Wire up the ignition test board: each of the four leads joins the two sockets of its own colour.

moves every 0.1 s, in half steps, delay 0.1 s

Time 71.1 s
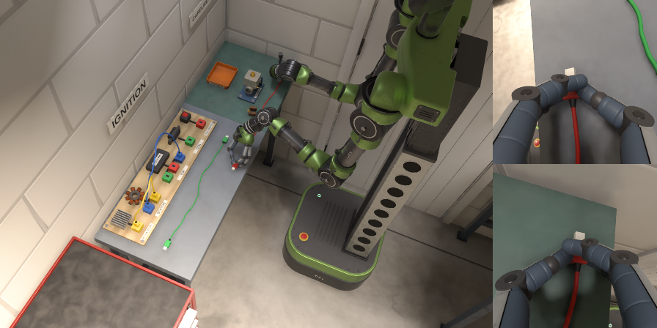C557 R567906643528570566596475486000t500490643i512496641m488517648e650870577 L512906512472570434423525558000t500511643i512504642m488483648e605869481

R496428486470500508500 L505428504527500487500
R495416475462498509500 L507418504536502484500
R491414466455498511500t500512495i500498499m500478490 L509416505541502481500
R491420460452498513500t500516492i500495497m500475488 L510422507544502480500t500484493i500504498m500524490
R489428455450498512500t500519490i500493496m500472486 L510428507544500480500t500481490i500507496m500527487
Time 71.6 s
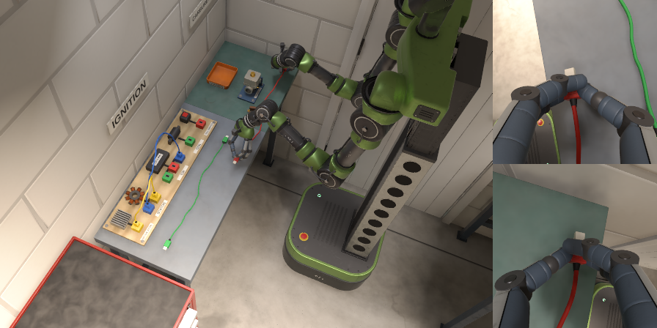C557 R566894640524583551597478491001t500489643i512496641m488517648e646869579 L513894513479583448425520563001t500511644i512504641m488483647e604869481

R489436453450498512500t500522488i500491494m500469484 L511436505544500480500t500478488i500510494m500530485
R488444450450498512500t500525486i500489493m500466482 L511444503544500480500t500475486i500512493m500533483
R488452448450500512500t500527483i500487491m500464479 L512452502544502480500t500479489i500508495m500531485
R488460444450500512500i500488492 L513460500546502480500t500481490i500507496m500530485
R486466442450500512500t500524486i500490494m500465481 L513466498546502480500t500486494i500502499m500526488
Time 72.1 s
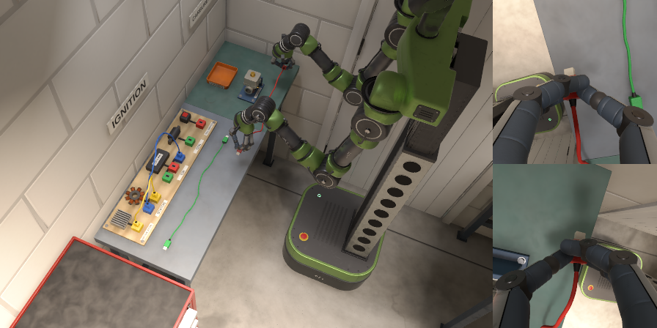C557 R563882629515597520599485499000t500490642i512494640m488517647e639868584 L515882515491597476427510568000t500510643i512506640m488483648e599868481

R487472440448498512500t500522488i500491495m500466482 L513472498544502478500t500490496i500499500m500523490
R486474442450498512500t500517492i500495498m500470485 L511476497544502480500
R490480449457498510500t500511496i500499500m500474488 L509480497537502482500
R493486460469500507500t500508498i500502501m500477490 L507484498529500486500
R497492476480500504500t500509497 L507490498
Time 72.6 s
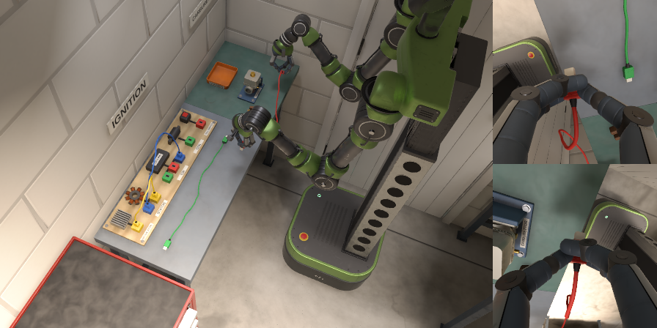C557 R560876617507599487600493504000t500489643i512494640m488517647e635867588 L517876516504600507429498570000t500511644i512504641m488483648e597868478

hold
hold
R501498498
hold
hold
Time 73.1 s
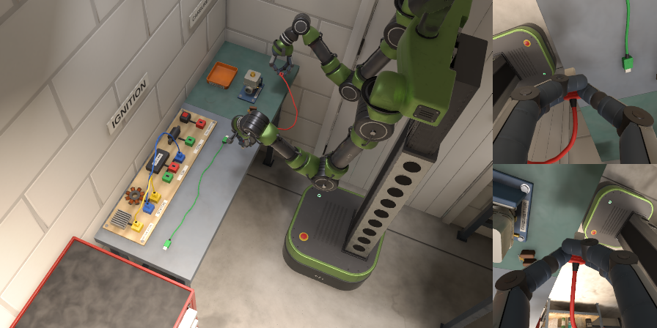C557 R559875614506597478600495504001t500488644i512496641m488516647e635867588 L518875516508599514429496570000t500511644i512504641m488483648e596868478

hold
hold
hold
hold
hold
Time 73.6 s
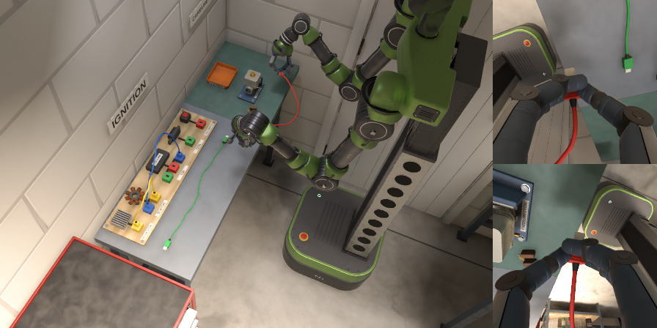C557 R559875614506597478600495504001t500488644i512496641m488516647e635867588 L518875516508599514429496570000t500511644i512504641m488483648e596868478

B501502500
B503509500
B508520500
Lt500490496m500523489 B514532500
L492502491502500499500 B519542500
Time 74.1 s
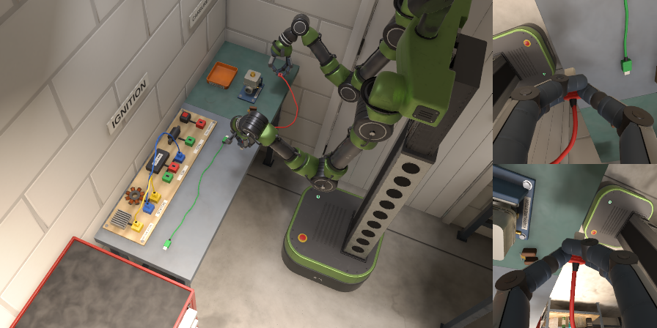C557 R557875612505597477600496504001t500488644i512496641m488516647e632867585 L516875514508599513429496570000t500511644i512504641m488483648e593868475

B521550500
L497500495 B523556500
B524558500
B524556500
B523552500
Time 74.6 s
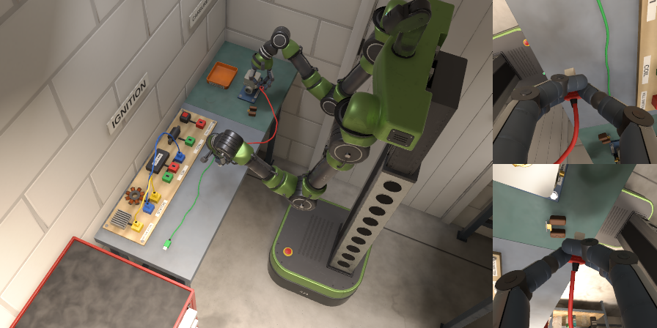C557 R535875590506597478600495504001t500488644i512496641m488516647e611867565 L494875492508599514429496570001t500512644i512504641m488484647e572868454

B520546500
B516537500
B511526500
B506514500
hold
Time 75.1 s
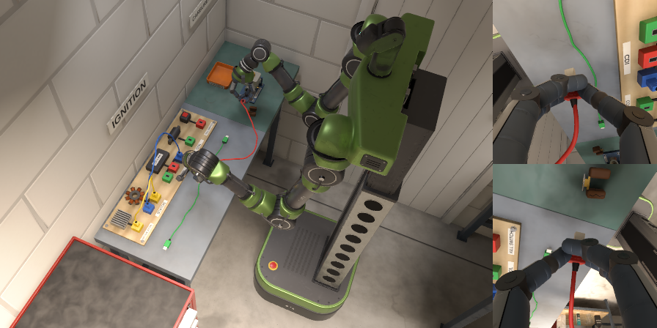C557 R517875572506597478600495504001t500488644i512496641m488516647e594867547 L476875474509599515429496570001t500512644i512504641m488484647e555868436

hold
hold
hold
hold
hold
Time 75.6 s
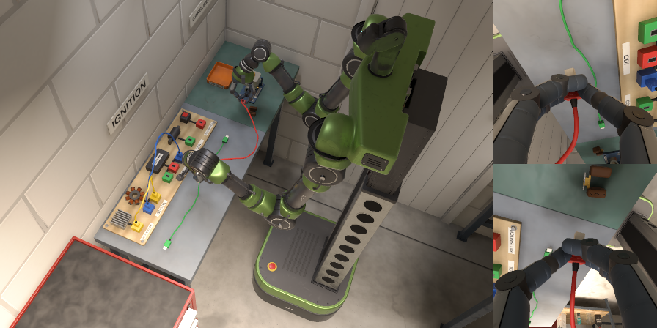C557 R517875572505597478600495504001t500488644i512496641m488516647e593867547 L476875475508599514429496570001t500512644i512504641m488484647e554868436

hold
hold
L504498501
hold
Rt500510496m500477489
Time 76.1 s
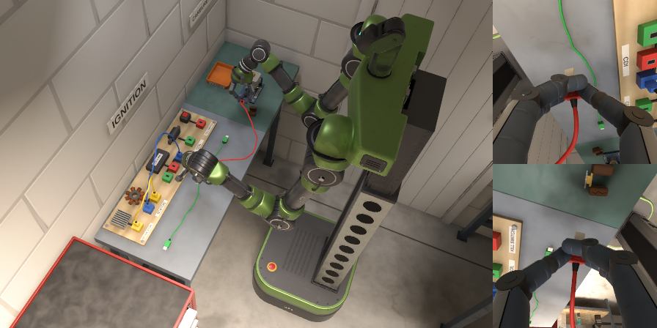C557 R517875572506597478600495504001t500488644i512496641m488516647e593867546 L476875474508599514429496570001t500512644i512504641m488484647e554868436

hold
hold
R490504491494500505500 L498504508507500498500
R478508483487502509500 L491508516514500494500
R459518471475504513500 L483518528527502487500
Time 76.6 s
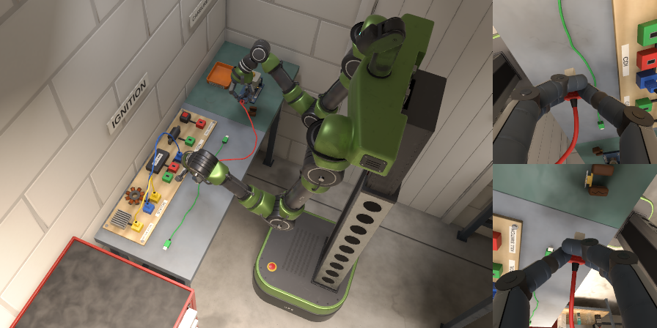C557 R516875572505597477600496504001t500488644i512496641m488516647e593867546 L476875474508599515429495570001t500512644i512504641m488484647e554868436

R445524460467504519500 L476524537536502484500
R435528453462506522500 L473528542541502481500t500490497m500524489
R431530450461506526500t500512495i500498499m500476488 L470530545546500480500
R427530451459506525500t500516493i500496498m500473486 L467530548546500480500
R423532456459506525500t500519491i500493496m500471484 L462532551545500482500
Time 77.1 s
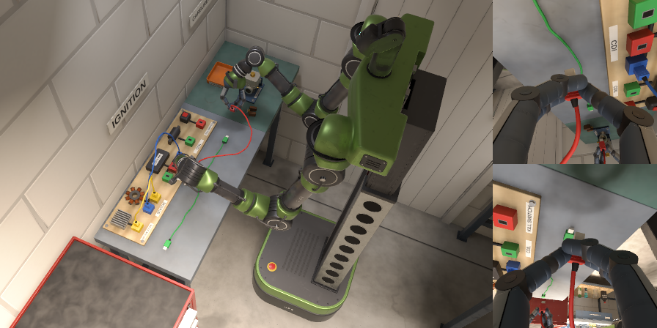C557 R505880564493590457600508501001t500488644i512495641m488516647e594867546 L471880482519591537429487569001t500513645i512504641m488485647e550867435

R414534474465506521500t500523488i500491494m500468482 L447534551538500484500t500488495m500522490
R406536495472506517500t500526486i500489493m500466480 L431536550531500486500
R401534516481504513500t500529483i500488492m500463478 L415532547521500492500t500483492i500504498m500524488
R403532529487502509500t500528483 L410530544514500494500t500480490i500506497m500527486
R417526532492502506500t500528483i500488492m500462477 L420524536509500497500t500477487i500509495m500530483
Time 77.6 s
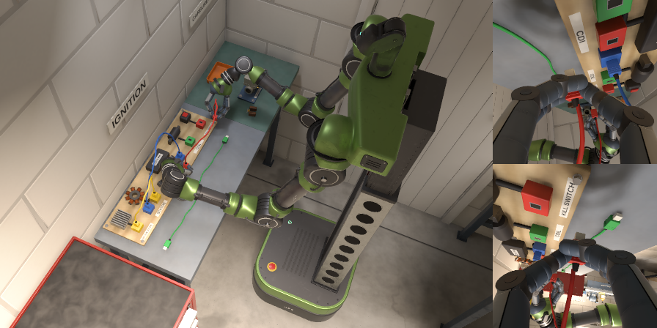C557 R487887559480576438598521495000t500489644i512493639m488516647e588865549 L459887493529576558427478565001t500513645i512505641m488485647e540864436

R438518527496502505500 L438518527t500474485i500510493m500532481
R464510516499502504500 L462510516t500471483i500512492m500535479
R483502507t500526486i500490494m500464479 L483504507502498501500t500473484i500511493
Rt500521490i500494496m500467482 Lt500479489i500507496m500532483
Rt500515494i500498499m500471485 Lt500484493i500502499m500527486
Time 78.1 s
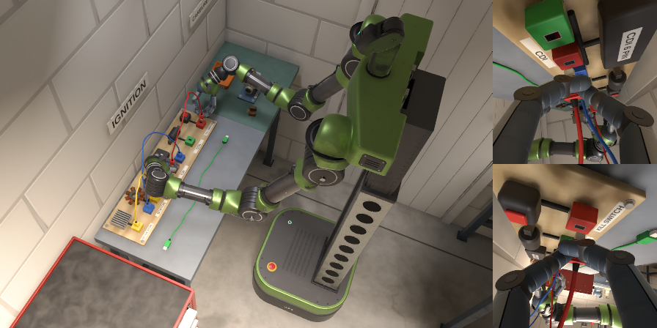C557 R474891563478573435597523493000t500489644i512492639m488516647e579861554 L447891498531573561427477564000t500511644i512507639m488485647e529859438

Rt500509497i500502501m500476488 Lt500490496i500498501m500523489
Ri500502501
Rm500477489
hold
Rt500512495
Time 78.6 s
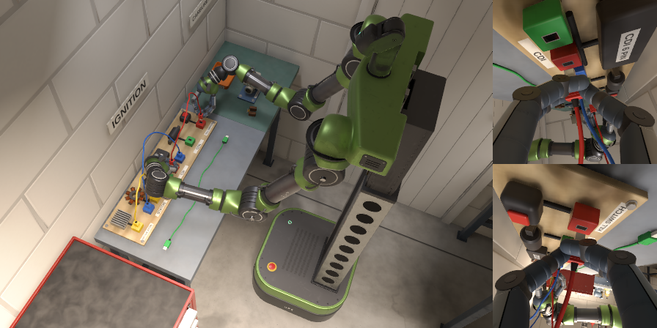C557 R474891563477573436597523493000t500487645i512494641m488515646e578860554 L447891499530573562426476563001t500513645i512505640m488485647e529859438

hold
hold
hold
hold
R504506501499502502500 L501504496500502500500
